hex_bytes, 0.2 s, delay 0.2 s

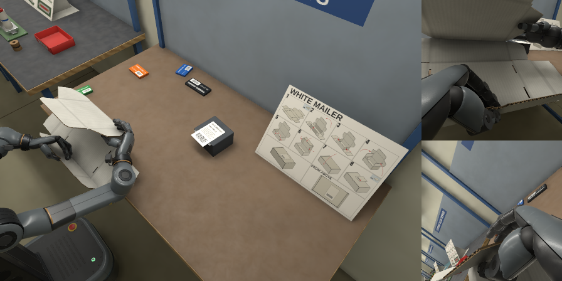R -369 797 700, -76 -4 65, 65 -5 75, 41, tips 17 18 123, 26 75 125, 6 76 124, -15 77 121. L -575 934 666, 60 69 -39, -69 21 -69, 0, tips 17 -36 122, 24 -48 123, 6 -55 123, -14 -59 119. Base. Camera 1811, 0 78 63, 100 0 0

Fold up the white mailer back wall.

83877B80281980B7BD920800800800800800800800800800800800800800800800800800800FFF80080080080080080080080080080080C7F6800800800
